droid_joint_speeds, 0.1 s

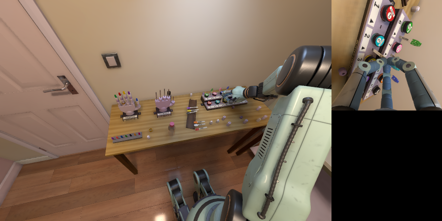R joints 50 29 98 78 46 -98, 501 -364 769, 68 11 -72, 73 -18 66, 0, tips 0 -7 147, 7 4 147, -7 4 148. Torso joints 63. Base. Camera 83 187 1301, 61 -19 -77, -30 -95 0

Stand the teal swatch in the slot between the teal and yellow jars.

[0.00, 0.00, 0.00, 0.00, 0.00, 0.00, 1.00, 0.000, 0.000, 0.000, 0.000, 0.000, 0.000, 0.000, 0.000, 0.000, 0.000, 0.000, 0.000, 0.00]
